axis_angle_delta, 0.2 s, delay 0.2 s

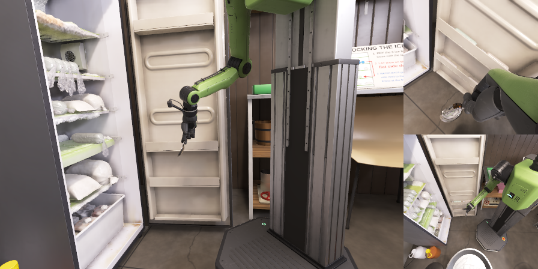R 225 -359 665, 18 19 -96, -44 -86 -25, 0, tips 32 60 108, 20 41 116, 5 33 76, -10 38 59. Base. Camera 597 515 882, -45 -87 -19, -88 47 -5

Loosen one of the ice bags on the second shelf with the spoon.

position: 5.5 -5.8 6.6; rotation: -0.96 -0.15 0.25 8.3; thumb: -1.5 -0.8 0.5; index: 0.0 -0.1 -0.1; middle: 0.2 0.0 -0.4
base: 0.0 0.0 0.0
